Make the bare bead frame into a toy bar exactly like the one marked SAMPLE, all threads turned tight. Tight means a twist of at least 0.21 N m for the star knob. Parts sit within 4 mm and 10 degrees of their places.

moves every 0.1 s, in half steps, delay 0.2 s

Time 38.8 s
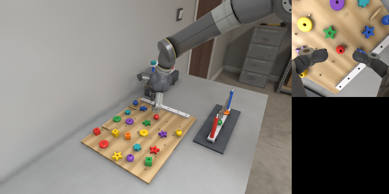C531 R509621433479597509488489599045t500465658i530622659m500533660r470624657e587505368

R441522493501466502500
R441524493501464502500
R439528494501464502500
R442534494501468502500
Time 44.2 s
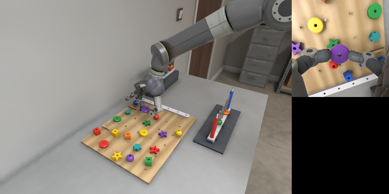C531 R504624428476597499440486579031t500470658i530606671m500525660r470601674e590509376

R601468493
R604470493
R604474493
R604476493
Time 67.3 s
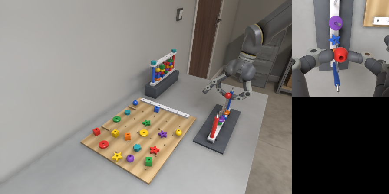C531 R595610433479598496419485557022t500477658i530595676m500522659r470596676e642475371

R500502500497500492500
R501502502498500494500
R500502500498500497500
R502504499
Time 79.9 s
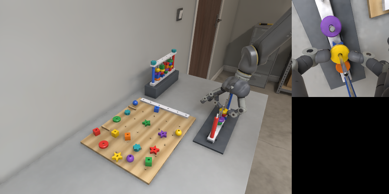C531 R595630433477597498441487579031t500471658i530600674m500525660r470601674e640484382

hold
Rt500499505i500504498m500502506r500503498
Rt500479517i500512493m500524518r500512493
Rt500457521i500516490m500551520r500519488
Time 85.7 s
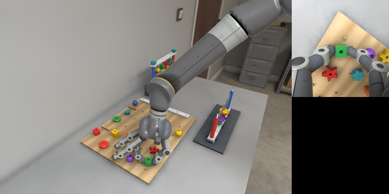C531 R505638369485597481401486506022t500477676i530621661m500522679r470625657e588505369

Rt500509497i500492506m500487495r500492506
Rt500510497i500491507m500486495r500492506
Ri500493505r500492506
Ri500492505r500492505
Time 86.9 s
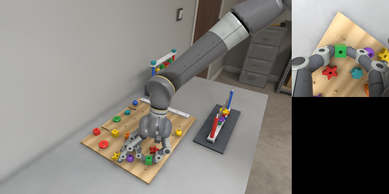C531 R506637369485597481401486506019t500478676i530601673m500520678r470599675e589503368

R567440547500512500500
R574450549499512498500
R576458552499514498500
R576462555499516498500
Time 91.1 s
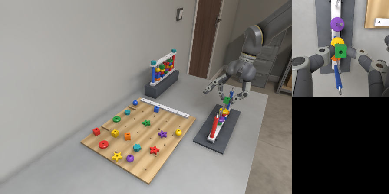C531 R596612433477597491420487558019t500479675i530595676m500521678r470595676e645478375

R500526500t500507498m500489497
R500514500t500502499m500496499
Rt500499500m500501500
Rt500498500m500502500
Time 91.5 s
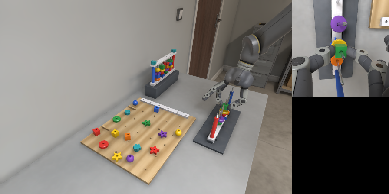C531 R596621433477597491420487558019t500479675i530595676m500521678r470595676e644481380

R499500498t500497500m500503500
Rt500496500m500504500
Rt500495500i500515492r500514493
Ri500522487r500517491
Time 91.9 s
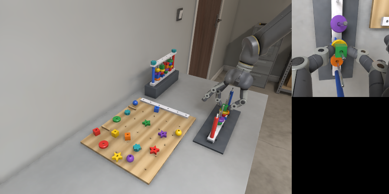C531 R596621433477597491420487558024t500476675i530595676m500524679r470595676e644482380

Ri500521486m500501499r500516490
R500496500i500514490r500516489
R500478500t500499500i500509493r500513490
R500454500i500505495r500509493
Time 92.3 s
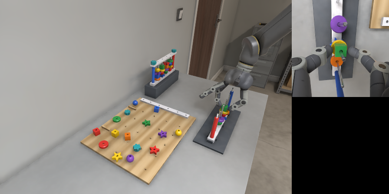C531 R596621433477597491420487558031t500472676i530614665m500527678r470610668e644482380

R491430502i500503497r500503497
R475422507r500504496
R442444517502496499500i500505496e487494490
R412472523502492499500r500505496
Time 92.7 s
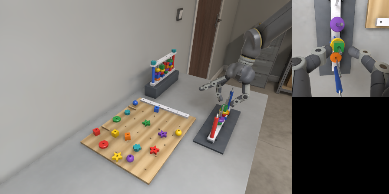C531 R595612433477597492420486558032t500471676i530621660m500527678r470622660e645477375

R400494527500492500500i500503497r500503497
R397502527500490500500r500503497
R398508526502488499500r500501499
R397512527503488500500
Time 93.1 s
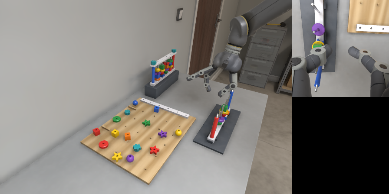C531 R578604438478597491417486555032t500471676i530625657m500527678r470624658e638480377

R398518526503490500500
R401522526503490500500
R402528528503488500500
R402532528504488502500
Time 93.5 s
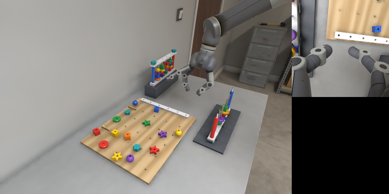C531 R556606444480597490413487547032t500471676i530625657m500527678r470625657e625491385

R406538525504490502500
R410544524504490502500
R417556524503490500500
R428566521503492500500
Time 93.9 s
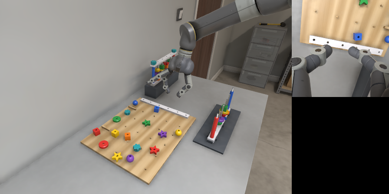C531 R534613449481598489409487539032t500471676i530625657m500527678r470625657e610507391

R451562512504494502500
R476550508
R495526506
hold
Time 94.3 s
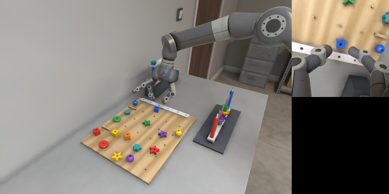C531 R518627453483598489406487533032t500471676i530625657m500527678r470625657e598529394

R500500500
hold
hold
hold
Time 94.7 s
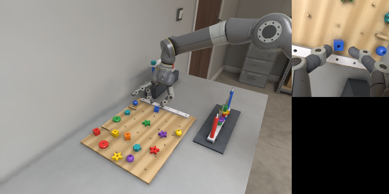C531 R518630454482598490406486533032t500471676i530625657m500527678r470625657e597531395

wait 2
R500510500
R500522500500498500500
R500528500
R500530500
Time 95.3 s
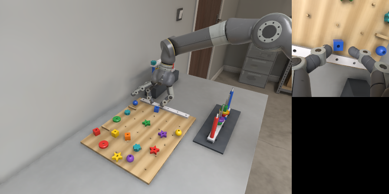C531 R517631454482598490407486532032t500471676i530625657m500527678r470625657e597532395

R500524500
R500520500t500504500m500497500
R500512500t500507500m500494500
Rt500503499i500498502m500496499r500498502
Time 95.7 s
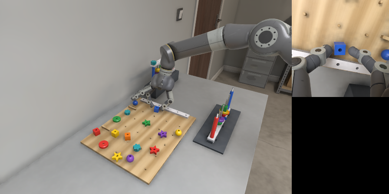C531 R518636454482598490406486532032t500471676i530625657m500527678r470625657e596536396

R500500500t500506498i500493506m500491497r500493506
Rt500506498i500493506m500491497r500493506
Rt500508498i500492506m500488497r500492506
Rt500508498i500492506m500489497r500492506
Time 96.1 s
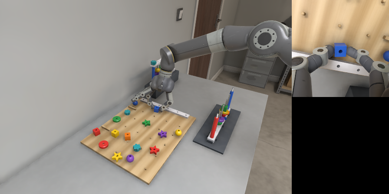C531 R517639454482598490406486532022t500476675i530622659m500521677r470623659e596537396

Ri500492506r500492506
Rt500508498i500492505m500488496r500492505
Ri500492505r500492505
Ri500492505r500492505
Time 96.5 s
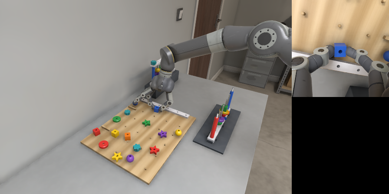C531 R517639454482598490406486532019t500477675i530613667m500520677r470613667e596537396

Ri500492505r500492505
R500496500i500493504r500493503
R500490500
R502476499r500497501
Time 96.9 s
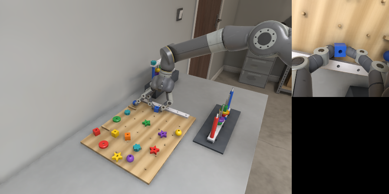C531 R517639454482598490406486532019t500477675i530603673m500520677r470603673e596537396

R509460498i500498501r500496502
R532444495500504500500
R556436494500506500500
R575438492499508498500
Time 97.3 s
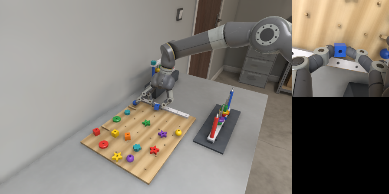C531 R518633454482598490406486532019t500477675i530598675m500520677r470597675e597532395

R584448491499508498500
R588458490499510498500
R593462489499510498500
R593466489497510500500
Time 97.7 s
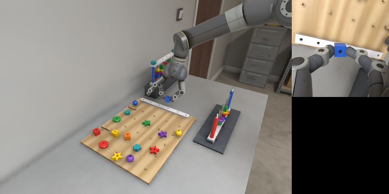C531 R533621452481598492408486537019t500477675i530598676m500520677r470594677e609512393

R594468490497510500500
R595472489499510498500
R595474489499512498500
R595476489499512498500e557456476
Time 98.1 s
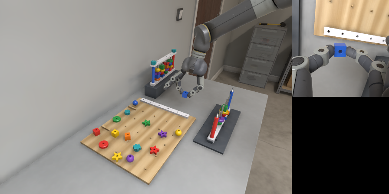C531 R554613450480598493412485545019t500477675i530597676m500520677r470594677e622496389

R597478491499510498500
R598482490499510498500
R597484488499510498500
R595486489499508498500
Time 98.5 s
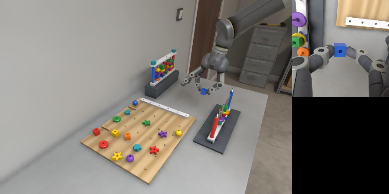C531 R576607448480598495416486552019t500477675i530597676m500520677r470594677e635485383

R592490492500506500500
R572498492500506500500
R551504494
R525506496
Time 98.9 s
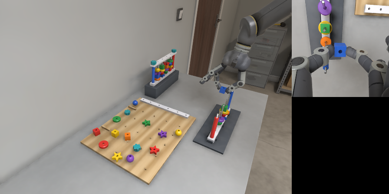C531 R597604446480598496420485557019t500477675i530597676m500520677r470594677e645478376

hold
R500500500499500498500
hold
hold
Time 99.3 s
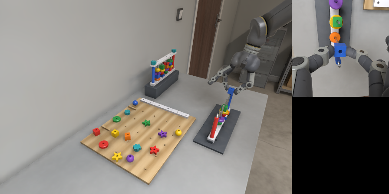C531 R604605445480598497420485559019t500477675i530597676m500520677r470594677e648477375

R498502501
R498504501
R498504501
R500504500
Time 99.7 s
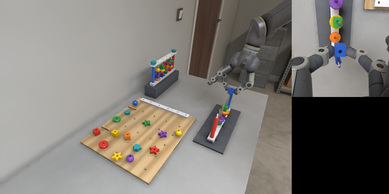C531 R604605445480598496420486559019t500477675i530597676m500520677r470594677e648477375

R500506500
R500506500
R500506500
R500508500
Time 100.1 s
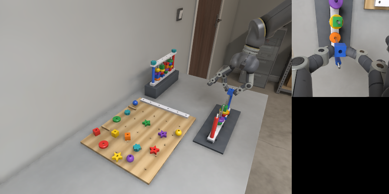C531 R604607445480598496420486559019t500477675i530597676m500520677r470594677e648478376

R500508500
R500512500
R500524500
R500538500
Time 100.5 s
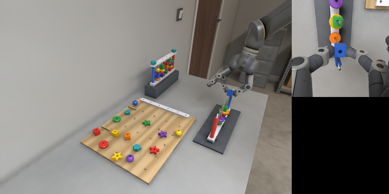C531 R604608445480598496420486559019t500477675i530597676m500520677r470594677e647478377

R500548500
R500556500
R500558500
R502556499
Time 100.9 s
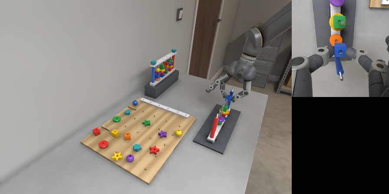C531 R604618445480598496420486559019t500477675i530597676m500520677r470594677e647482381

R502546499
R500536500t500507498m500492498
R500520500t500502499m500497499
R500508500t500499500m500501500
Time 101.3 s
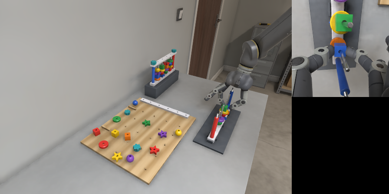C531 R604629445480598496420486559019t500477675i530597676m500520677r470594677e646487387

Rt500497500m500502500
Rt500496500m500503500
hold
Ri500505497m500502500r500506497
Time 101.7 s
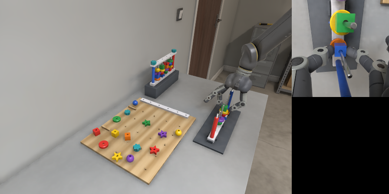C531 R604631445480598496420486559023t500476675i530597676m500522677r470594677e646489389

Rt500498500i500515491m500502500r500517491
Ri500516490m500503500r500520488
R500496500t500498500i500516489r500516490
R502478499i500513490r500514490
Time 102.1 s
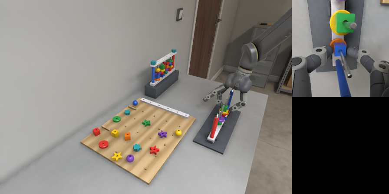C531 R604631445480598496420486559028t500473675i530603672m500524677r470601673e646489389

R502456499i500510492m500501501r500510492
R500430500i500506495
R497412500i500503497r500503497
R490406497r500502498
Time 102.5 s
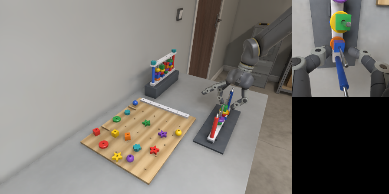C531 R604624445480598496420486559033t500471675i530622659m500527678r470622659e646486386

R478412492i500501499
R448436482497494500500
R421460473497488500500
R404482468500484500500
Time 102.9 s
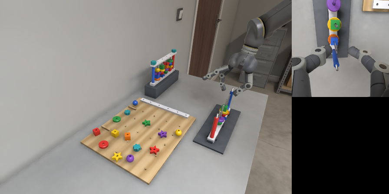C531 R600604444480598497420486558033t500471675i530624657m500527678r470624657e646477375

R400494466500484500500
R401500468500484500500
R401506468500482500500
R403508466500482500500
